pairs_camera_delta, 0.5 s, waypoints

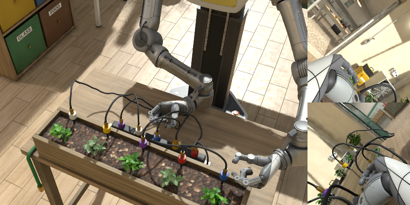R 23 83 1313, -35 69 -64, -94 -23 26, 17, tips 16 28 122, 17 74 123, 6 48 76, -11 43 69. L 237 194 1077, -98 -13 13, 19 -74 65, 16, tips 16 -28 122, 18 -74 123, 7 -46 78, -10 -44 71. Base. Camera 1097, 1 -69 -72

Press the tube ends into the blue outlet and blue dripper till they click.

R: position x=+37 y=-95 z=+30 rotation rx=-0.1 ry=+0.0 rz=+0.1 grip=+1 thumb thumb_x=-1 thumb_y=-1 thumb_z=+0 index index_x=-1 index_y=+0 index_z=+0 middle middle_x=+0 middle_y=-1 middle_z=+4 ring ring_x=+0 ring_y=+0 ring_z=+1 | L: position x=+83 y=-39 z=-23 grip=+1 thumb thumb_x=-1 thumb_y=+1 thumb_z=+0 index index_x=+0 index_y=+0 index_z=+0 middle middle_x=+0 middle_y=-1 middle_z=+2 ring ring_x=+0 ring_y=+0 ring_z=-1 | base forward=+0 left=+0 turn_left=+0.0
